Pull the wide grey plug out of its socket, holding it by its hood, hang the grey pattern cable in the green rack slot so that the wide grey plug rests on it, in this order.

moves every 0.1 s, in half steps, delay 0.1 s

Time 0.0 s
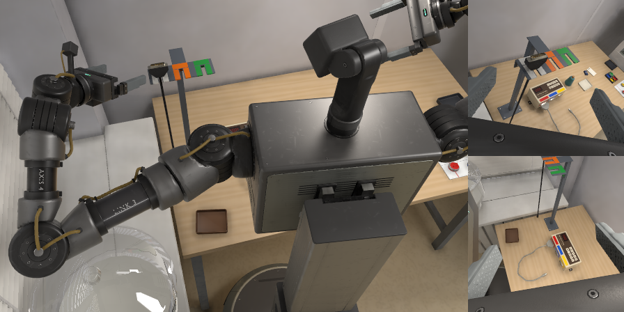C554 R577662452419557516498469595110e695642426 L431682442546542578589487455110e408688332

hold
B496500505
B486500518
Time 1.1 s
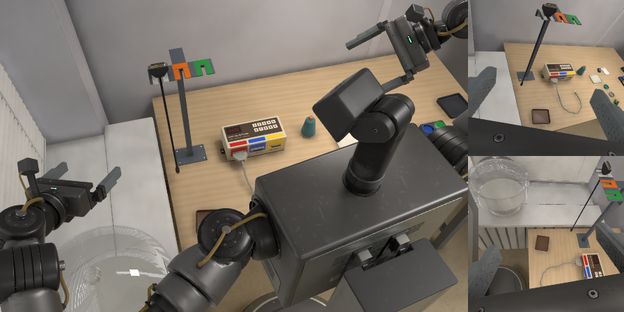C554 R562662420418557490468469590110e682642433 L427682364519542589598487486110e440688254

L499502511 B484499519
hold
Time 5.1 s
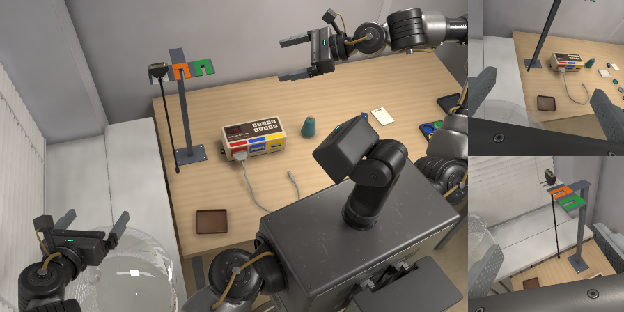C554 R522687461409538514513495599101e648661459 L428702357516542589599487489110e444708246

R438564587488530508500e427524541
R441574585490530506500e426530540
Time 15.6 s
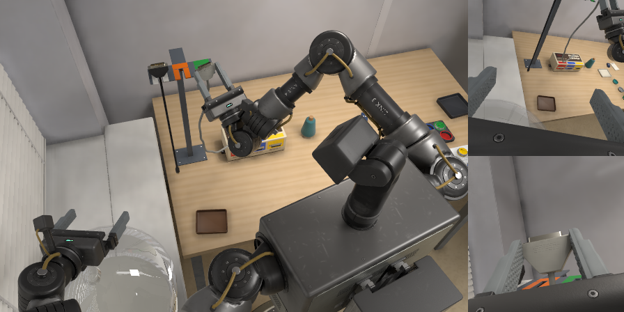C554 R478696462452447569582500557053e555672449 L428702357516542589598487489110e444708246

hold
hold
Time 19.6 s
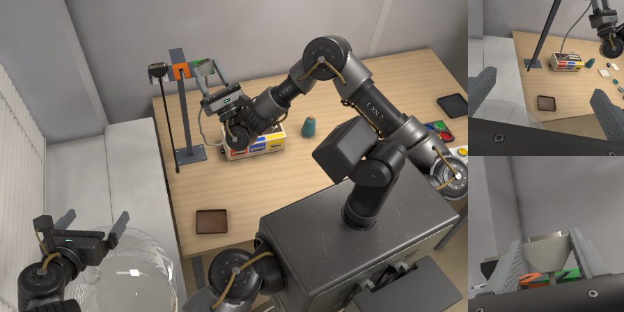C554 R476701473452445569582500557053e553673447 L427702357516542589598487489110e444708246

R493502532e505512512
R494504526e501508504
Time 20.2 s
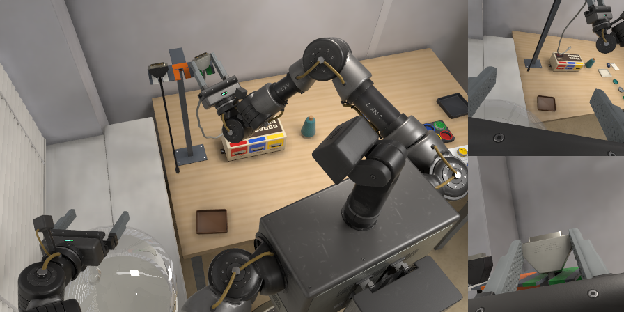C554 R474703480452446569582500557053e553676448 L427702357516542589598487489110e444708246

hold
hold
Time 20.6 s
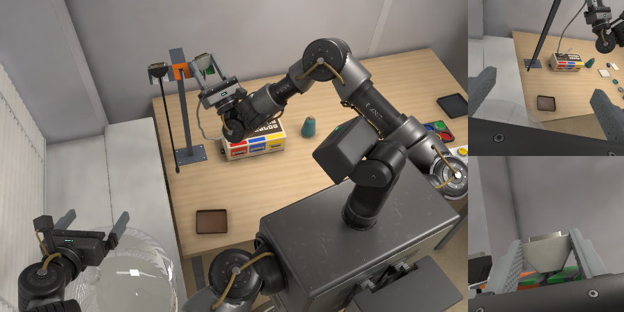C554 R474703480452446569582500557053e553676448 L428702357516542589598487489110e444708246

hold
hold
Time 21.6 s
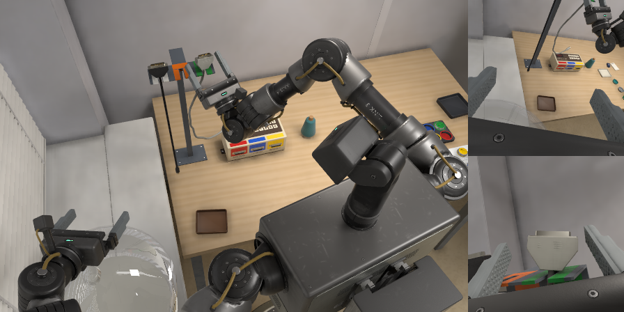C554 R474703480452446569582500557086e553676448 L428702357516542589598487489110e444708246

hold
Re495492491
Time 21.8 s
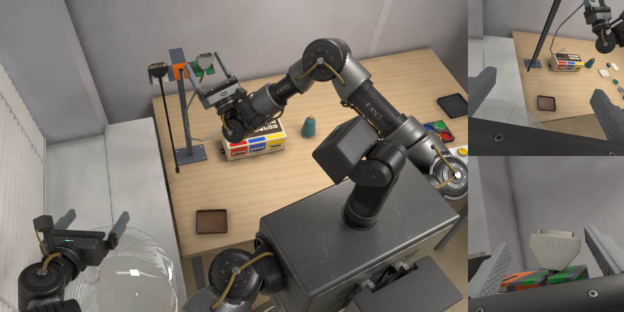C554 R474703480452446569582500557086e553676448 L428702357516542589598487489110e444708246

hold
R503500497e490490485
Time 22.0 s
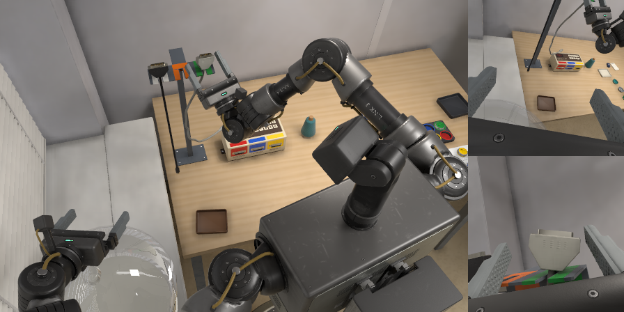C554 R474703480452446569582500557086e552675447 L428702357516542589598487489110e444708246

R511500485e497488490
R522498471e505484496
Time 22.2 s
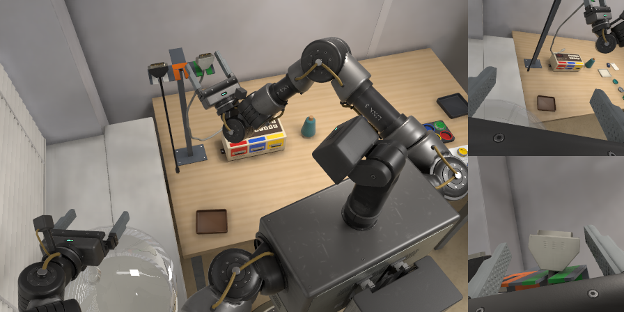C554 R474703479452446569582500557086e551674446 L428702357516542589598487489110e444708246

R532494454496500498500
R540494448493500495500
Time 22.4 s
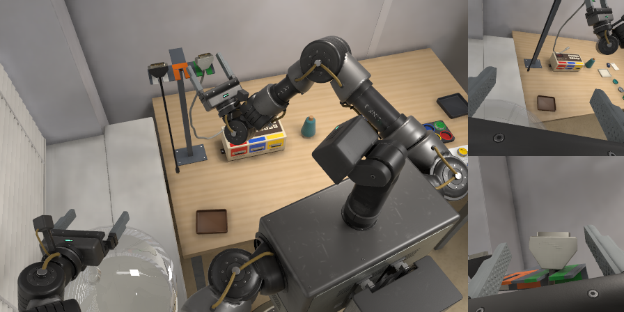C554 R477703476452446569582500557086e553672446 L427702357516542589598487489110e444708246

R541496444487500490500e539486527
R540498442480500486500e552504545
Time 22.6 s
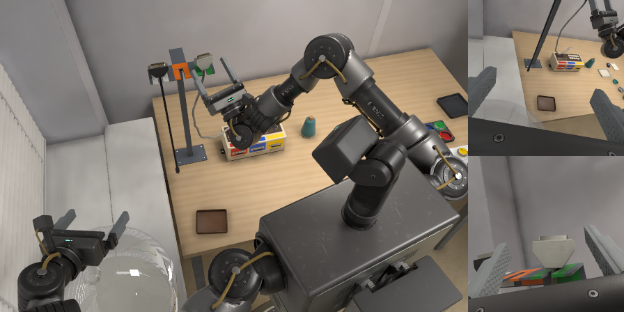C554 R480702471451449570582500557086e556670448 L428702357516542589598487489110e444708246

R536496450478500487500e553514550
R530496461482500489500
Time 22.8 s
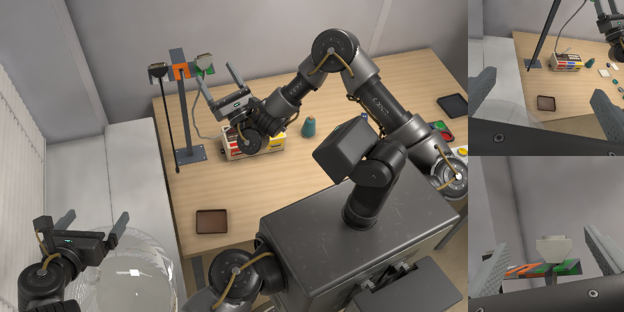C554 R484702465448457574582500557086e562672454 L427702357516542589598487489110e444708246

R519498476
hold
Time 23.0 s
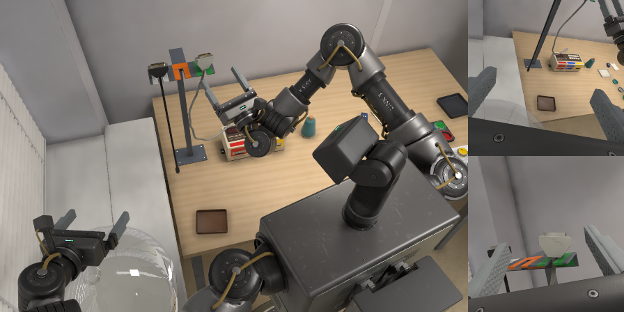C554 R487702462447463576582500557086e564673456 L428702357516542589598487489110e444708246

hold
hold
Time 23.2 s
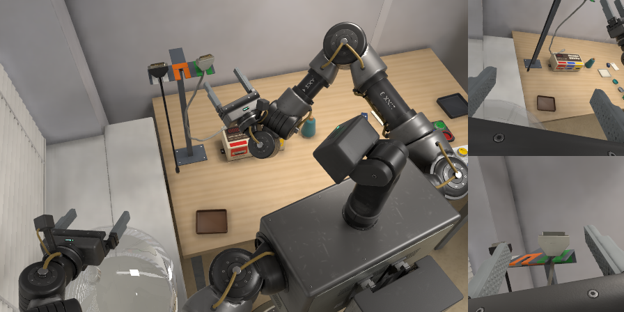C554 R488702461447463576582500557086e564673456 L428702357516542589598487489110e444708246

hold
hold
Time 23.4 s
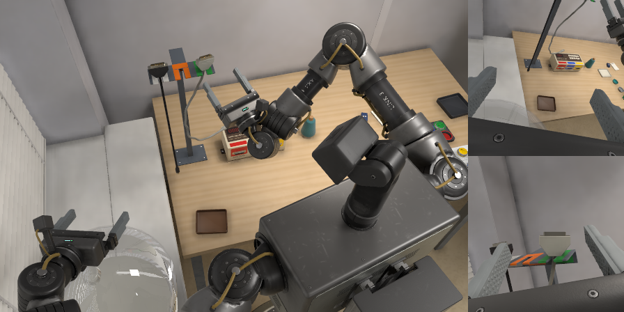C554 R487702461447463576582500557086e564673456 L427702357516542589598487489110e444708246

hold
hold
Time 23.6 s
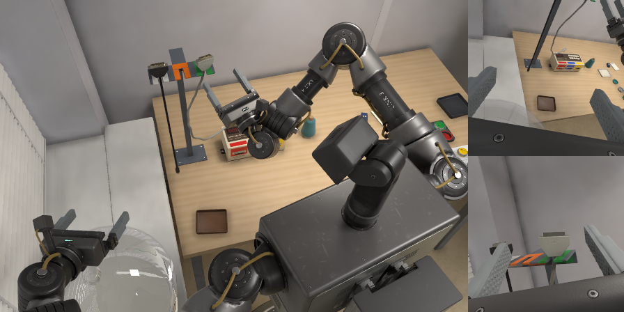C554 R487702461447463576582500557086e564673456 L428702357516542589598487489110e444708246

hold
hold
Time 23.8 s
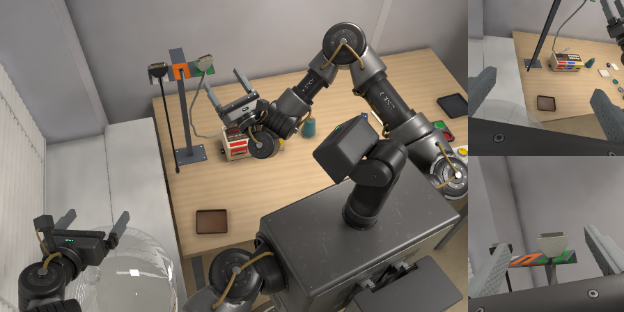C554 R487702461447463576582500557086e564673456 L428702357516542589598487489110e444708246

hold
hold
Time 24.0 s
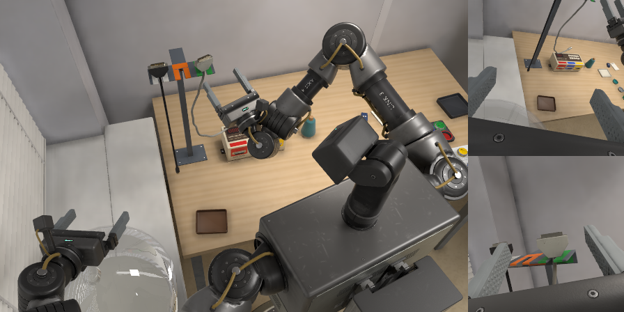C554 R487702461447463576582500557086e564673456 L427702357516542589598487489110e444708246

hold
hold
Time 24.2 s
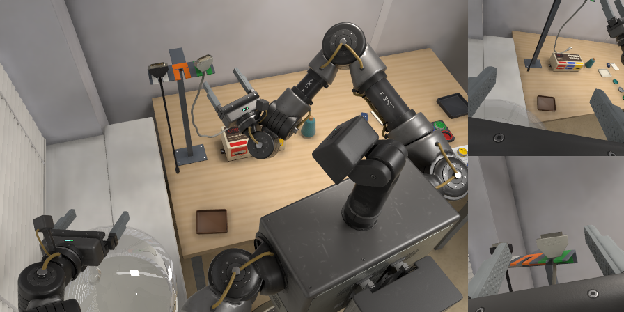C554 R487702461447463576582500557086e564673456 L428702357516542589598487489110e444708246

hold
hold
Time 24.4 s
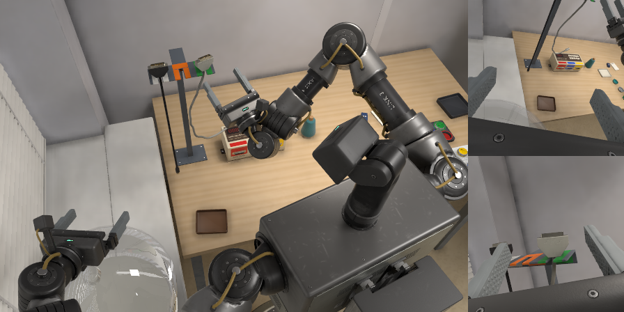C554 R487702461447463576582500557086e564673456 L428702357516542589598487489110e444708246

hold
hold
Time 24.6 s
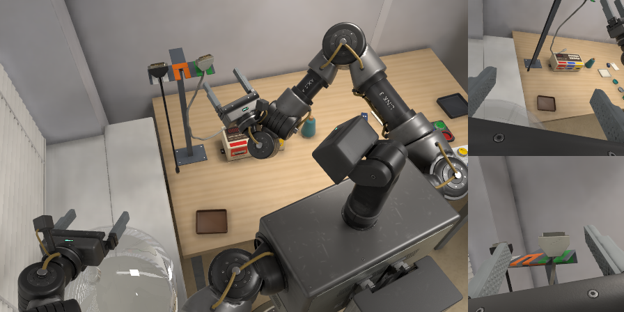C554 R487702461447463576582500557086e564673456 L428702357516542589598487489110e444708246

hold
hold
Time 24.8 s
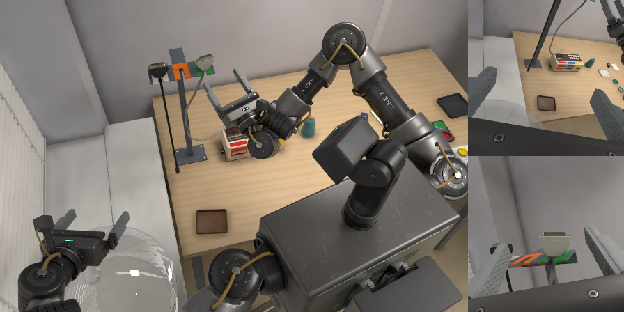C554 R487702461447463576582500557086e564673456 L428702357516542589598487489110e444708246

hold
hold
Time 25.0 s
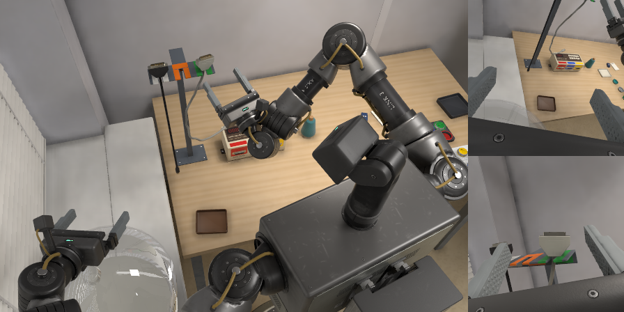C554 R487702461447463576582500557086e564673456 L428702357516542589598487489110e444708246

hold
hold
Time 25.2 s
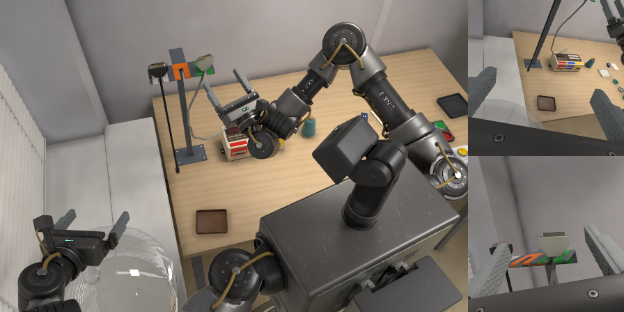C554 R487702461447463576582500557086e564673456 L428702357516542589598487489110e444708246

hold
hold
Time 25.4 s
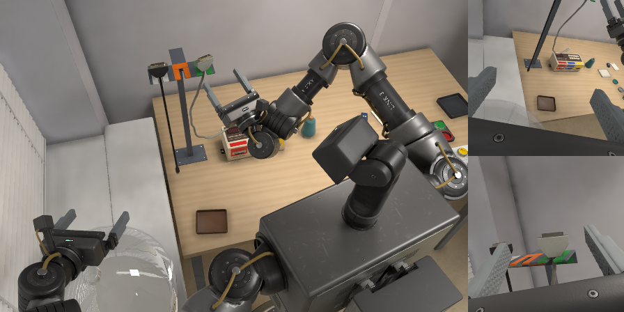C554 R487702461447463576582500557086e564673456 L428702357516542589598487489110e444708246

hold
hold
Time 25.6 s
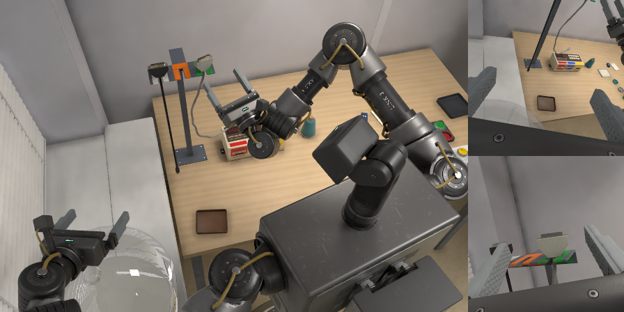C554 R487702461447463576582500557086e564673456 L428702357516542589598487489110e444708246

hold
hold
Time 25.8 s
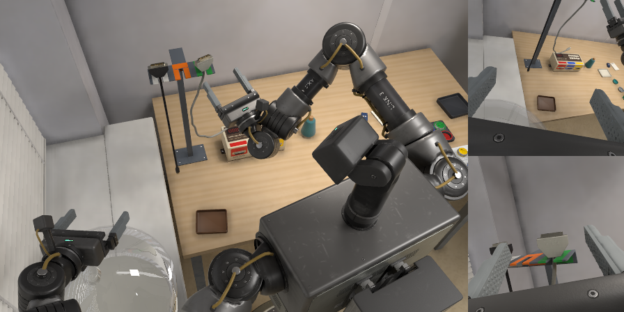C554 R487702461447463576582500557086e564673456 L428702357516542589598487489110e444708246

hold
hold
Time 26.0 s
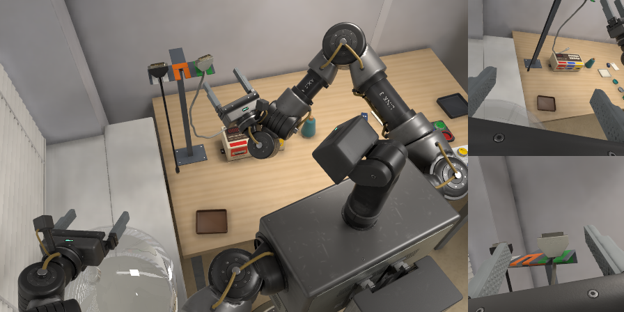C554 R487702461447463576582500557086e564673456 L428702357516542589598487489110e444708246

hold
hold
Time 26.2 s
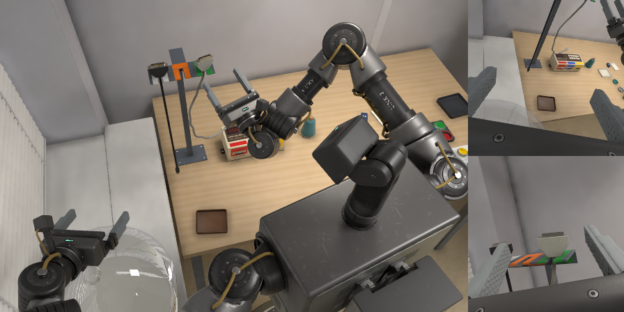C554 R487702461447463576582500557086e564673456 L428702357516542589598487489110e444708246

hold
hold
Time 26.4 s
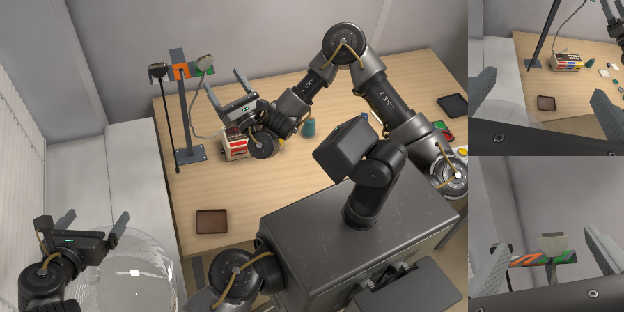C554 R487702461447463576582500557086e564673456 L428702357516542589598487489110e444708246

hold
hold
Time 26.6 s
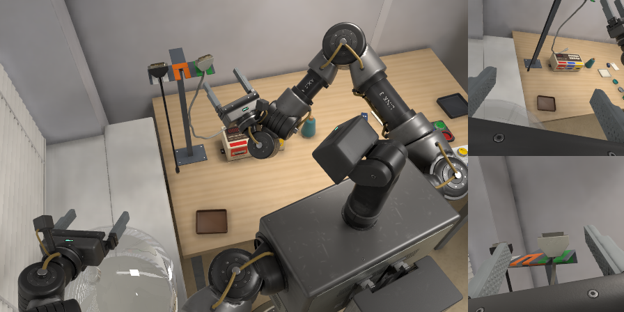C554 R487702461447463576582500557086e564673456 L428702357516542589598487489110e444708246

hold
hold
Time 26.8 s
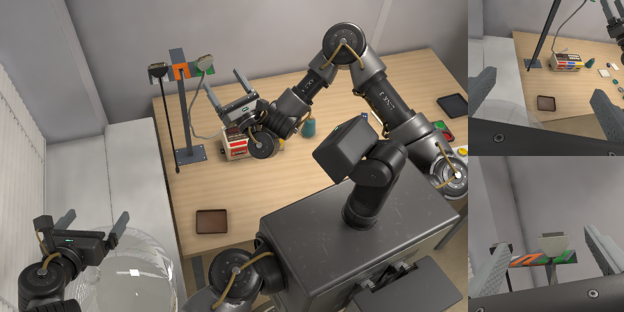C554 R487702461447463576582500557086e564673456 L428702357516542589598487489110e444708246

hold
hold
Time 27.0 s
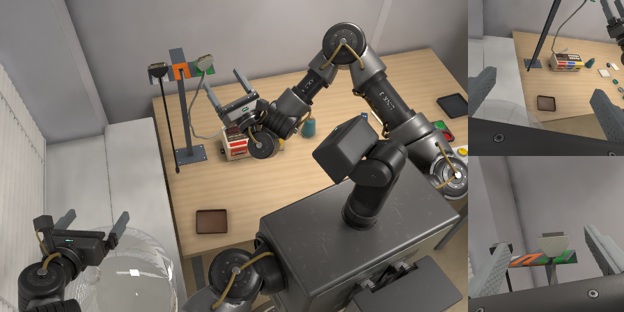C554 R487702461447463576582500557086e564673456 L428702357516542589598487489110e444708246

hold
hold
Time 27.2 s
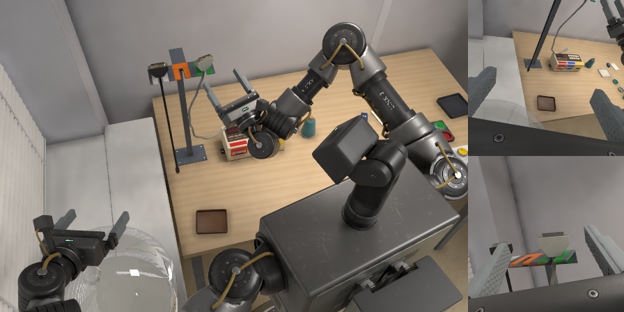C554 R487702461447463576582500557086e564673456 L428702357516542589598487489110e444708246

done
